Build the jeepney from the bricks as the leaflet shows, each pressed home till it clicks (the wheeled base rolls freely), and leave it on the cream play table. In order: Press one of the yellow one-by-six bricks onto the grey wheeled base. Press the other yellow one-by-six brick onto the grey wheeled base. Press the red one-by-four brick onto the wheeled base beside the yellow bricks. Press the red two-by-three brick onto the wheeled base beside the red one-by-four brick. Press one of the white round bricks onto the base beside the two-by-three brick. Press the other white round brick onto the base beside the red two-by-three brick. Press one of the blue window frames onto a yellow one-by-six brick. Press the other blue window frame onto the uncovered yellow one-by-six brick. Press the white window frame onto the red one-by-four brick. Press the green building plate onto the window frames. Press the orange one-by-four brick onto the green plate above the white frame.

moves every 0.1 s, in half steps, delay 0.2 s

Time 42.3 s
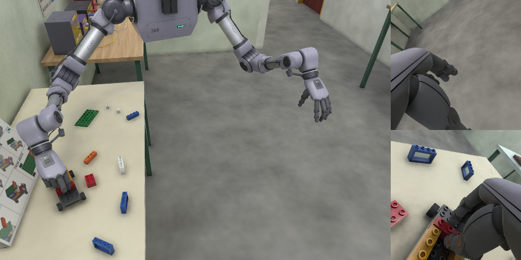C539 R390697417503600494564493424009t515533624i521558625m505557626r488542556l472540551e369648518 L622677501500600500460500592096t515512623i526395624m505394625r484394622l460398603e570659585

R501524512t504529488r500501500
hold
R499514508
R498506504t502523492i499489496m500488495
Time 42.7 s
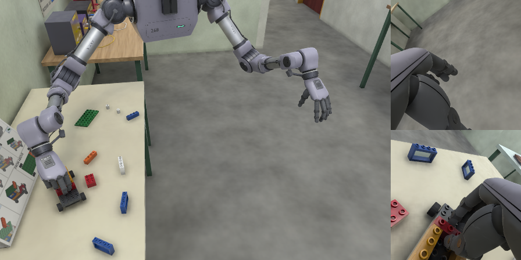C539 R390697416503600494564493424009t515533624i521558625m505557625r488543556l472540551e369648518 L621677501500600500460500592096t515512623i526395624m505394625r484394622l460398603e570659585

R500506503500500500500t501508498i500496499m500496498
Rt500500499i500501500m500500499
Rt500500499m500501500
Rt500499500i500501500
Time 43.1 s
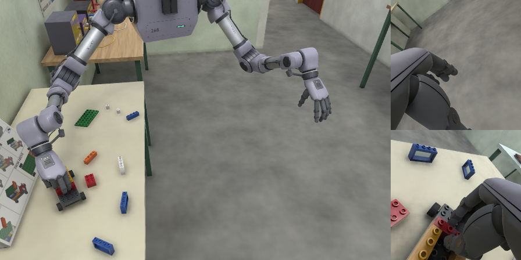C539 R390697417503600494564493424011t515532624i521559625m505557626r488543556l472540551e369648518 L622677501500600500460500592096t515512623i526395624m505394625r484394622l460398603e570659585

Ri500501500m500501500
Rt500498500i500503500m500503500
Rt500495500i501506500m500508500r500498503l500499502
Rt500494500m500508500r500498506l500498505
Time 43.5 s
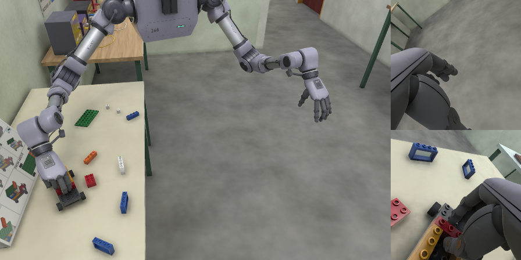C539 R390697417503600494564493424014t515530624i522560625m505559626r488543556l472540551e369648518 L622677501500600500460500592096t515512623i526395624m505394625r484394622l460398603e570659585

Rt500494501m500505500r500497507l501498506
Rm500501500r500499506l500499505
R500500500t500497501l500500503
R500496500r500500502l500500502
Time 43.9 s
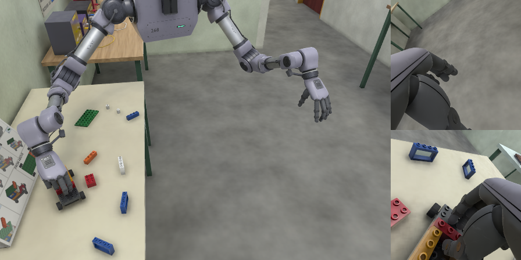C539 R390697417503600494564493424026t515526624i522566625m505567626r489540562l473538556e369648518 L622676501500600500460500592096t515512623i526395624m505394625r484394622l460398603e570659585

R499486498r500500502
R499472498t500501500
R499460498t500504500
R500460500
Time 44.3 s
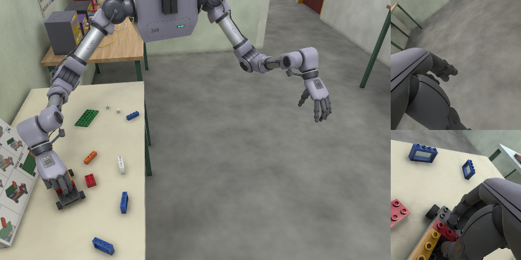C539 R390695417503600494564494424028t515523625i522566625m505566626r489540566l473538559e368647518 L622677501500600500460500592096t515512623i526395624m505394625r484394622l460398603e570659585

R501474502
hold
R500500500
hold
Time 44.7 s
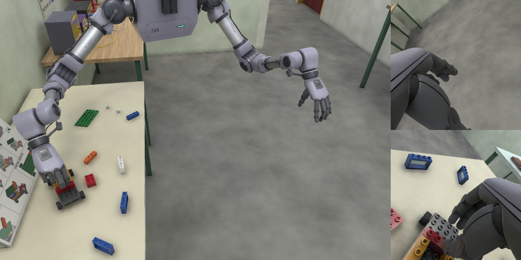C539 R390688417503600494564493424024t515527625i522566625m505566626r489540566l473538559e365644518 L622677501500600500460500592096t515512623i526395624m505394625r484394622l460398603e570659585

Rt500499500i500502500m500501500
R502500503500494500500t500495500i500505500m500505500
R505500506497488500500t500492500i501508500m500508500
R509500508494478502500t500490500i501510500m500510500
R511500514494470502500
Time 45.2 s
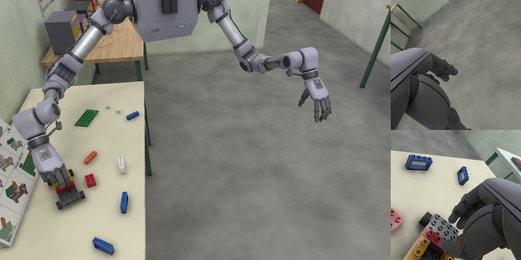C539 R390688417503600494567493426030t515525625i522569625m505569626r489540566l473538559e365644518 L622676501500600500460500592096t515512623i526395624m505394625r484394622l460398603e570659585

R512498516494464502500
R513500517492462503500
R515500516492462503500
R515500519494462502500
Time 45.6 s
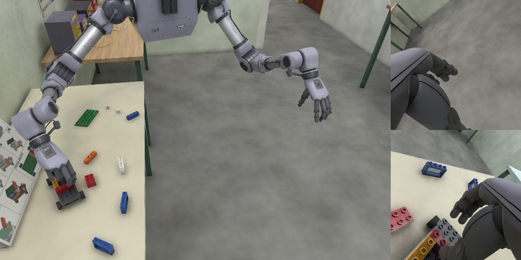C539 R393688420503599490582491443047t515516625i523578625m505578626r489540566l473538559e364643517 L622677501500600500460500592096t515512623i526395624m505394625r484394622l460398603e570659585

R515500519494462502500
R513500517494462502500
R515500516494464502500
R515500516494464502500
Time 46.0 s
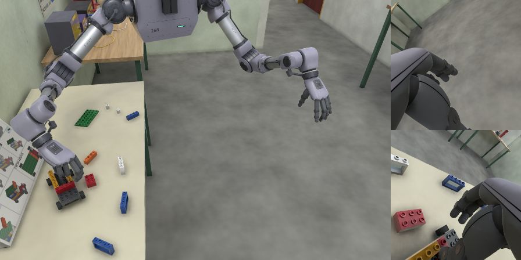C539 R396688424505599485595491469047t515516625i523578625m505578626r489540566l473538559e365642516 L622677501500600500460500592096t515512623i526395624m505394625r484394622l460398603e570659585

R515500519492462503500
R513500517492462503500
R513500517494462502500
R513500517495462504500
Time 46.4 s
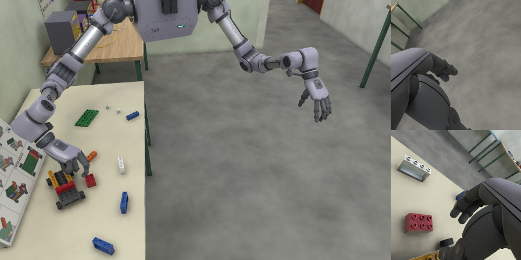C539 R399688427507598481600492497047t515516625i523578625m505578626r489540566l473538559e367643514 L622677501500600500460500592096t515512623i526395624m505394625r484394622l460398603e570659585

R513500517494462505500
R513502517492464503500
R514506515494466502500
R513514513497470502500
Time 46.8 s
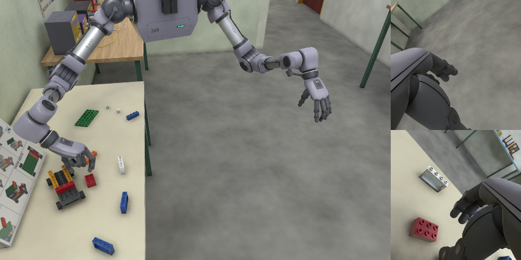C539 R402688431510597479597495525047t515516625i523578625m505578626r489540566l473538559e371644512 L622677501500600500460500592096t515512623i526395624m505394625r484394622l460398603e570659585

R510530510497478502500
R505544506498488501500
R501542504
R500530500
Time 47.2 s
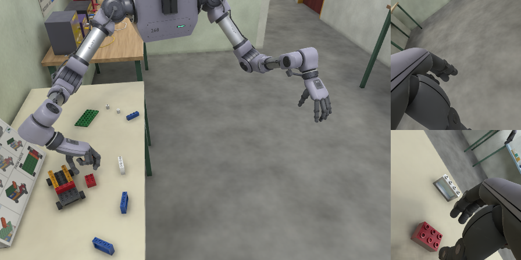C539 R405693433513597478590498544047t515516625i523578625m505578626r489540566l473538559e376647510 L622676501500600500460500592096t515512623i526395624m505394625r484394622l460398603e570659585

R500516500
R500506500
hold
hold
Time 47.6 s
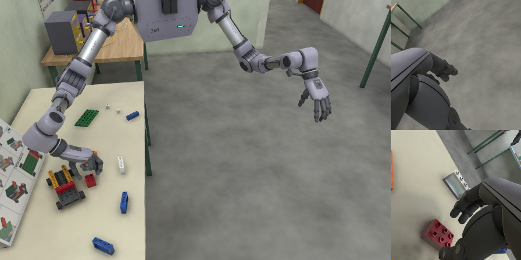C539 R405699434513597478589498545047t515516625i523578625m505578626r489540566l473538559e378648510 L622676501500600500460500592096t515512623i526395624m505394625r484394622l460398603e570659585

R499512498
R499526498t500503500i500498500m500498500
R500530500t500507500i500495500m500494500
R500524500
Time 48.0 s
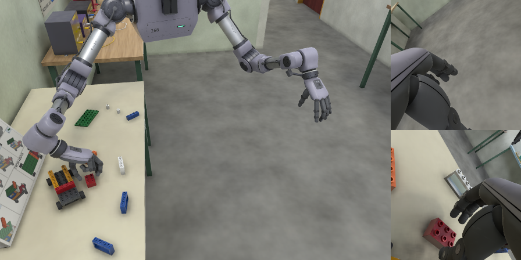C539 R404701434513597478590498545046t515517625i523578625m505577626r489540566l473538559e379649510 L622677501500600500460500592096t515512623i526395624m505394625r484394622l460398603e570659585

R499512498t500505500i500495500m500494500
R499504498t500505500i500495500m500494500
Rt500505500i500495500m500494500
Rt500505500i500495500m500494500
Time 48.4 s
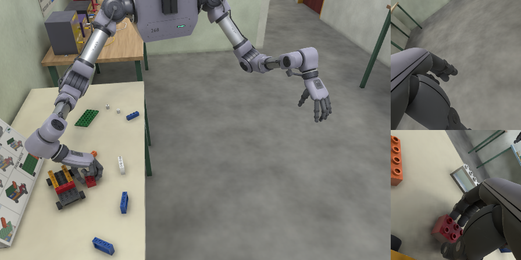C539 R404705433513597478590498545032t515524625i523571625m505570626r489540566l473538559e381649509 L622677501500600500460500592096t515512623i526395624m505394625r484394622l460398603e570659585

Rt500500499i500495500m500500499
Rt500507498i500498499m500496498
Rt501520494i499493498m500491496r500500497l500500498
Rt503531490i499488497m500486495
R500498500t504532488i499485496m500484494r500500497l500500497
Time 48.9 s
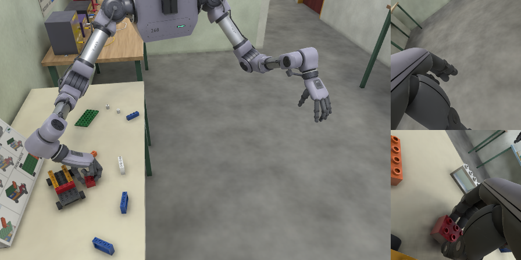C539 R404705433513597478590498545028t515525624i522568625m505568625r489540566l473538559e381649509 L622677501500600500460500592096t515512623i526395624m505394625r484394622l460398603e570659585

R500488500r500500497
R500476500i499485495r500500497l500500498
R500454500t503530489r500500497l500500498
R500438500m500483493r500500497l500500498
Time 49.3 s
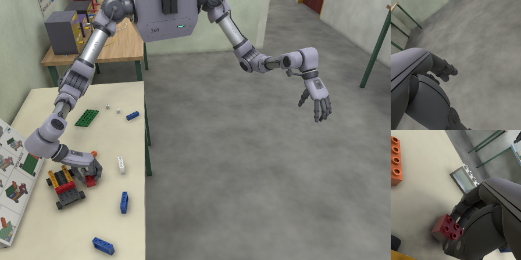C539 R404703433513597478590498544026t515527624i522568625m505568625r489540562l473538556e380649510 L622677501500600500460500592096t515512623i526395624m505394625r484394622l460398603e570659585

R499436498500502500500
R499444498500508500500t504530489r500501497l500501498
R498462497500520500500
R498482494500528497500
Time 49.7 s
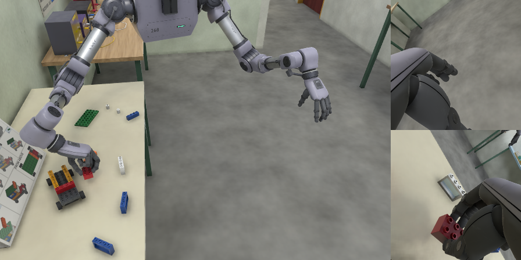C539 R404690433513597478590498543026t515527624i522568625m505568625r489540559l473538554e374645510 L622677501500600500460500592096t515512623i526395624m505394625r484394622l460398603e570659585

R497494492500534497500r500501499l500501499
R496498491500536500500
R497500490500538500500
R497500490499538498500
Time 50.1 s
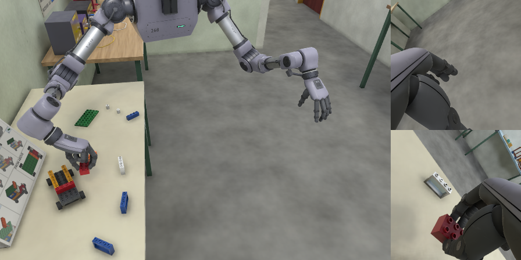C539 R404687432508597476597498523026t515527624i522568625m505568625r488542556l472539552e367643515 L622677501500600500460500592096t515512623i526395624m505394625r484394622l460398603e570659585

R497500490499538498500
R496500491500538500500
R496500491500538500500
R497500490499536498500
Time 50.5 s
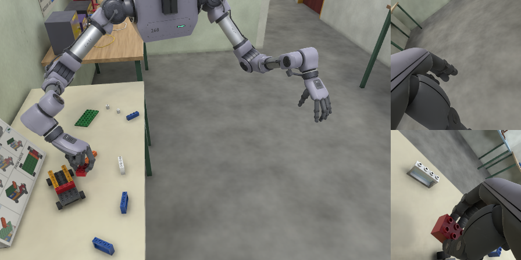C539 R402686430501597474600498495026t515527624i522568625m505568625r488542556l472539552e362643520 L622677501500600500460500592096t515512623i526395624m505394625r484394622l460398603e570659585

R497500490499536498500
R497500490500538500500
R498500491500538500500
R497500490500536500500
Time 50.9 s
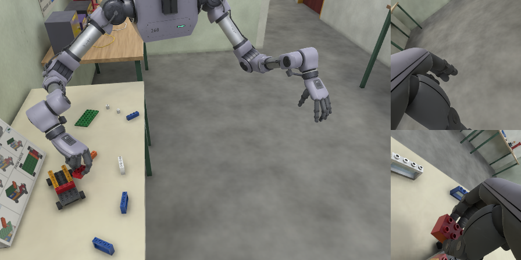C539 R401686427494597475594497467026t515527624i522568625m505568625r488542556l472539552e361644523 L622677501500600500460500592096t515512623i526395624m505394625r484394622l460398603e570659585

R497502490500536500500
R497500490500538500500
R497500490500538500500
R497500490498538501500
